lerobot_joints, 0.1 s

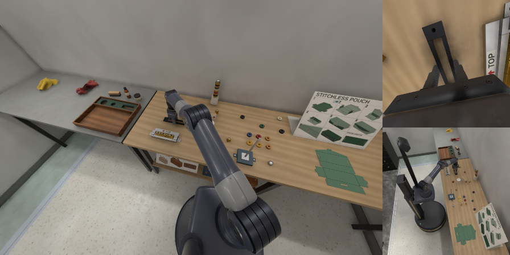R joints -40 81 26 0 74 130, 573 431 22, 0 0 -100, -100 1 0, 37. Torso joints 528. Base. Camera 14 173 745, 58 14 -80, 24 -97 0
{"j1.pos": -40.0, "j2.pos": 80.8, "j3.pos": 25.5, "j4.pos": 0.2, "j5.pos": 73.6, "j6.pos": 130.3, "grip.pos": 34, "t1.pos": 528.1, "forward.pos": 0.0, "left.pos": 0.0, "turn_left.pos": 0.0}

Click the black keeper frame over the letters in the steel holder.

{"j1.pos": -40.9, "j2.pos": 74.6, "j3.pos": 31.0, "j4.pos": -0.3, "j5.pos": 73.6, "j6.pos": 131.4, "grip.pos": 0, "t1.pos": 528.4, "forward.pos": 0.1, "left.pos": -0.1, "turn_left.pos": 0.0}
